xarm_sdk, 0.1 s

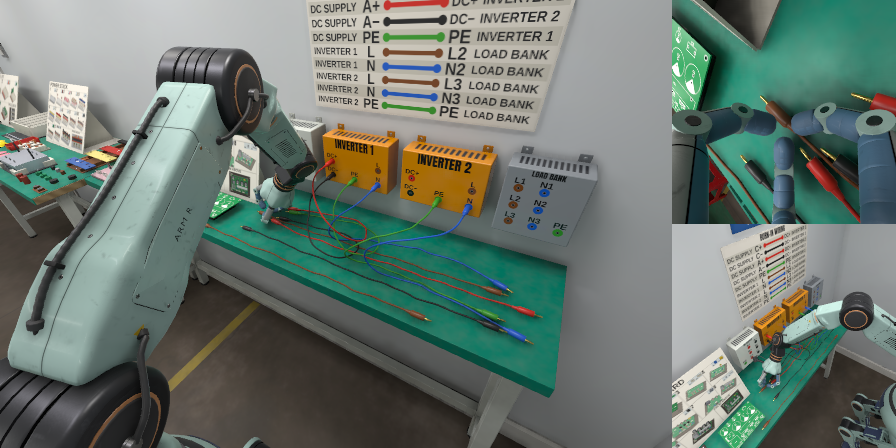R 524 352 17, 1 62 -79, -3 -79 -62, 16, tips 0 -16 133, 14 8 133, -13 8 132. Camera -2 -275 519, 66 47 -58, 55 -84 -6
arm.set_servo_cartesian([523.6, 352.1, 16.9, -141.9, 0.7, -1.7])
arm.set_gripper_position(93)
arm.move_thumb(0.0, -15.9, 132.5)
arm.move_index(13.8, 7.9, 132.8)
arm.move_middle(-13.5, 7.9, 132.1)

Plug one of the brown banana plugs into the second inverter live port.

arm.set_servo_cartesian([523.3, 354.3, 7.9, -141.9, 0.6, -1.7])
arm.move_thumb(0.0, -16.2, 132.2)
arm.move_index(13.4, 8.3, 132.3)
arm.move_middle(-13.7, 8.1, 132.3)
